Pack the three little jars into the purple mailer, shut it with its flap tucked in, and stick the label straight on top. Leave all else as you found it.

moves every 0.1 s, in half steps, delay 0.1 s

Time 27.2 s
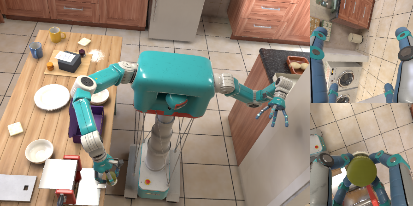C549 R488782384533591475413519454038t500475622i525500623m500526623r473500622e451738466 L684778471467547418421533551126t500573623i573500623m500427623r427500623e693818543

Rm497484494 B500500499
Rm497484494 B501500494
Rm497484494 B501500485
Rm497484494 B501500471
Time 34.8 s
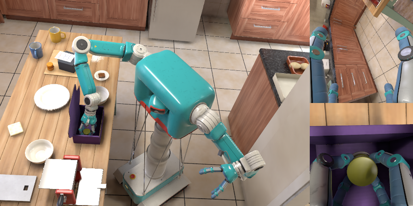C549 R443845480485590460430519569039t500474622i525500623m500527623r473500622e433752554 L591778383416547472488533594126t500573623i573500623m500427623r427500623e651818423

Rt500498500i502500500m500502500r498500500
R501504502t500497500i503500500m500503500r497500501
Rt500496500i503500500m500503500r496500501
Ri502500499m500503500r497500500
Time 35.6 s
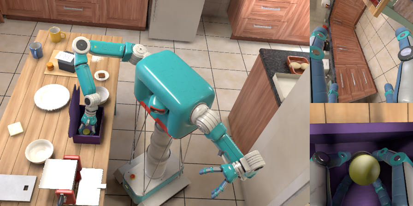C549 R443846480485590460430519569050t500469623i531500623m500532623r470500622e432752554 L590778383416547472488533594126t500573623i573500623m500427623r427500623e651818423

R501434502502504499500r499500500e514446508
R505438506503512497500t500499500e513454512
R507448510503522497500i501500500m500501500r498500501
R510456515506530495500r498500501
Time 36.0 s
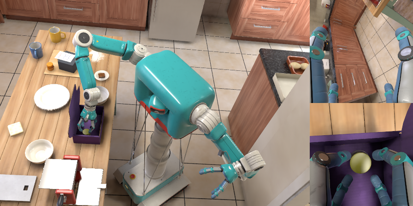C549 R444833480484591461433519572050t500468623i532500623m500532623r469500622e435742557 L591778383416547472488533594126t500573623i573500623m500427623r427500623e652818423

R514454525506534493500t500499500
R517452534506536493500
R519450543506536495500r499500500
R517450549506536495500
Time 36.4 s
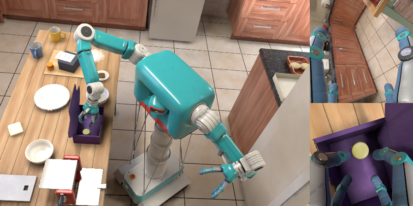C549 R446824486480593469454519587052t500467623i533500623m500533623r468500623e437735560 L590778382416547472488533594126t500573623i573500623m500427623r427500623e652818422

R515448556506536495500e520462539
R511448562505536497500
R507450569507536498500
R502452571507536498500
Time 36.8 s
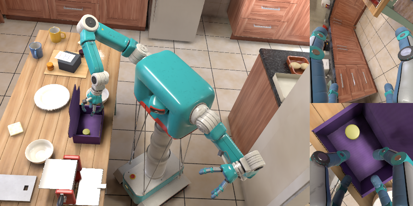C549 R450813498476595478479517596052t500467623i533500623m500533623r467500623e441728569 L590778382416547472488533594126t500573623i573500623m500427623r427500623e652818422

R493454573507536498500
R486456575506536500500
R479460577506536500500
R471464577506536500500e524506576
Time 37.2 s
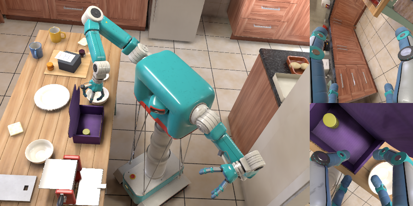C549 R448803514473596489507513599052t500467623i533500623m500533623r467500623e446725585 L590778383416547472488533594126t500573623i573500623m500427623r427500623e652818422

R463468577506536500500e525512572
R455472576508536502500
R446478576508536502500
R441484574506536502500
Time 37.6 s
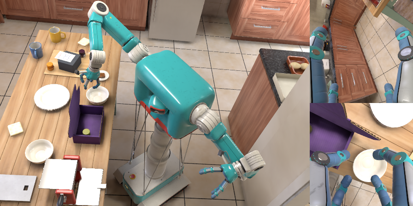C549 R441797532472596501533509594052t500467623i533500623m500533623r467500623e451728601 L591778383416547472488533594126t500573623i573500623m500427623r427500623e651818423

R435490571505536504500
R430496569507536504500
R425502565507536504500 L500498500
R421510564507536504500
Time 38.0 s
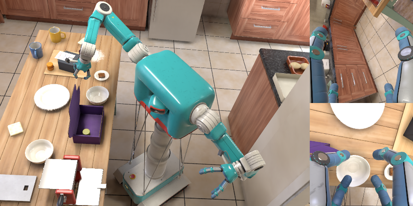C549 R427795548472595512558506581052t500467623i533500623m500533623r467500623e454735612 L591778383416547472488533594126t500573623i573500623m500427623r427500623e651818423

R420516560507534506500
R420520560507534506500
R420526558507536506500
R419534557505536506500
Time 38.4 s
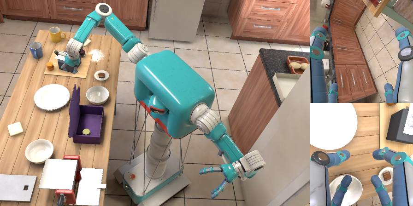C549 R409798562474594524577505563052t500467623i533500623m500533623r467500623e454739614 L590778383416547472488533594126t500573623i573500623m500427623r427500623e651818423

R422540554505534506500
R425544555505536506500
R430546554504536507500
R429552556504536507500
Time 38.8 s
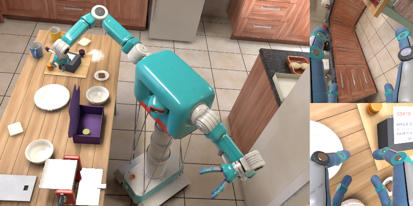C549 R392807575479592534591506540052t500467623i533500623m500533623r467500623e450740609 L590778383416547472488533594126t500573623i573500623m500427623r427500623e651818423

R433554559502534507500
R434554560500534506500
R439552559500534506500e470538466
R443550558500534506500e469546464
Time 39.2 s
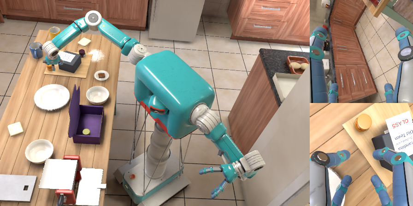C549 R377819588486590540599509514052t500467623i533500623m500533623r467500623e443745601 L590778383416547472488533594126t500573623i573500623m500427623r427500623e652818423

R449544554498530506500e472550467
R458532544496524505500e478542469
R478516527496514505500e488524484
R493502508
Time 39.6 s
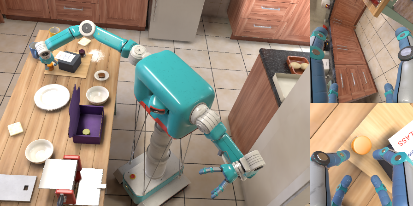C549 R366829600492591542599512491052t500467623i533500623m500533623r467500623e436755594 L590778383416547472488533594126t500573623i573500623m500427623r427500623e652818423

hold
hold
R498512508t500497500i503500500m500503500r497500500
R498526514
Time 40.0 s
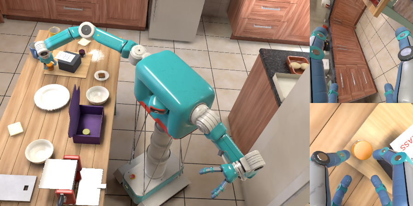C549 R365830601492591541598514490052t500467623i533500623m500533623r467500623e436756593 L590778383416547472487533594126t500573623i573500623m500427623r427500623e652818422

R497532516501500498500
R497532518
R497532518m500501500
R499532518
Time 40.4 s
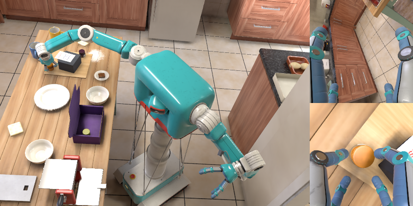C549 R365837604492591541599513489058t500464623i536500623m500536623r464500623e435761592 L590778383416547472488533594126t500573623i573500623m500427623r427500623e652818422

R499532518
R497530516
R498518508
hold
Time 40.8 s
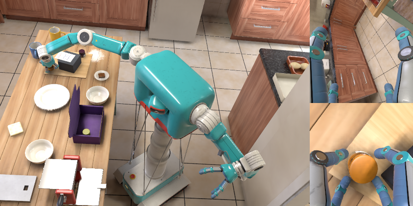C549 R364844608492591542599513490058t500464623i536500623m500536623r464500623e434766591 L590778383416547472488533594126t500573623i573500623m500427623r427500623e652818422

hold
Rt500503500i496500500m500496500r504500500
Rt500504500i495500500m500495500
Ri495500500r505500500
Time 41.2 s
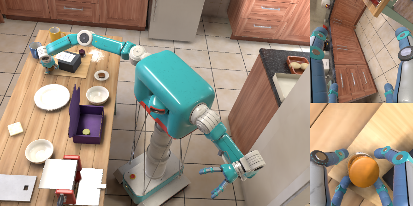C549 R364845608492591541599513490057t500465623i535500623m500535623r465500623e434767591 L590778383416547472487533594126t500573623i573500623m500427623r427500623e652818422

Rt500504500i495500500m500495500r505500500
Rt500504500i495500500m500495500r505500500
Rt500504500i495500500r499500500
Rt500504500i495500500m500495500
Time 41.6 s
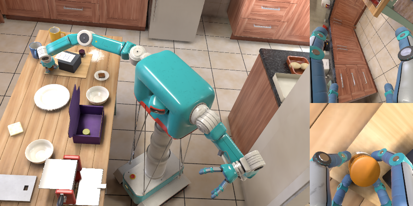C549 R364845608492591542599513490046t500470623i529500623m500529623r470500623e434767591 L590778383416547472488533594126t500573623i573500623m500427623r427500623e652818422

Rt500504501i500500499m500500501
Rt500503499i494500498m500494498r507500498
Rt500507497i487500495m500487495r514500496
R500496500t500510495i482500493m500482492r519500494
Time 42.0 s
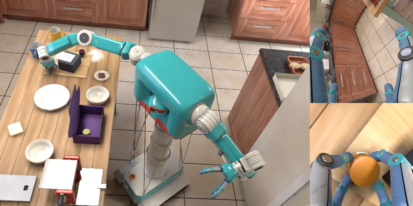C549 R364845608492591541599513490042t500472624i528500623m500528624r469500623e434767591 L590778383416547472487533594126t500573623i573500623m500427623r427500623e652818422

R495478488m500483494r516500495
R489458474i485500494m500484494
R487448467
R489448468500498500500
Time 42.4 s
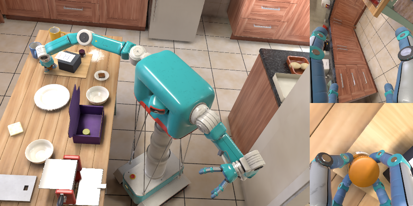C549 R363841605492591541599513490040t500473622i526500622m500527623r472500623e434765590 L590778383417547472487533594126t500573623i573500623m500427623r427500623e652818422

R490452470498490499500
R496454470496482499500
R505454470492474498500
R513454469490466497500
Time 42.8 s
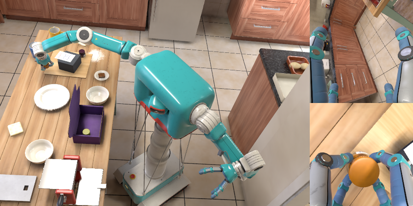C549 R360831598490591539599513496040t500473622i526500622m500527623r472500623e434760589 L590778383417547472488533594126t500573623i573500623m500427623r427500623e652818422

R525456466488464497500
R533456464490464497500
R540456462491464495500
R547458460491464495500
